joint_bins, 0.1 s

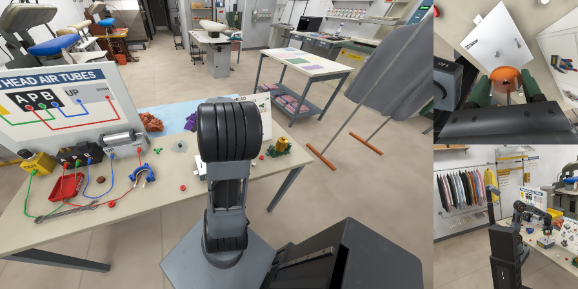R joints 43 5 121 0 54 103, 322 -246 155, 0 -1 -100, 56 -83 1, 56. Torso joints 495. Base. Head -48 45. Camera -6 106 665, 47 -52 -71, -74 -67 0

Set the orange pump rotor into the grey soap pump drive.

125 131 133 128 119 138 127 128 128 128 128 128 128
